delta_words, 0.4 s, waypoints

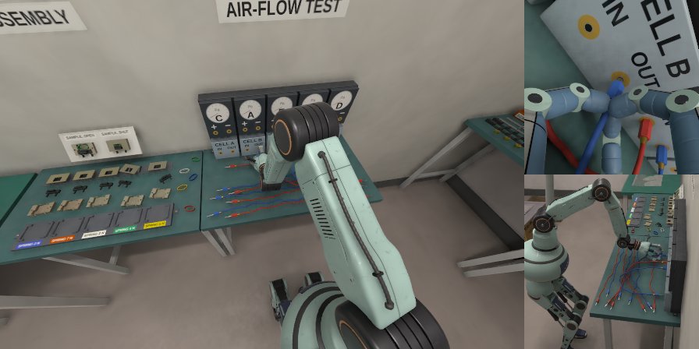R -10 649 607, -16 35 92, 82 -47 32, 2, tips 0 -10 133, 5 3 129, -9 5 133. Base. Head -10 54. Camera 693, 0 81 59, 100 0 0

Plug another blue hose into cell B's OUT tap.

R left 4 away 25 tipaway 0 open 12t500521484i479488481m525486474 B500500500 E499499
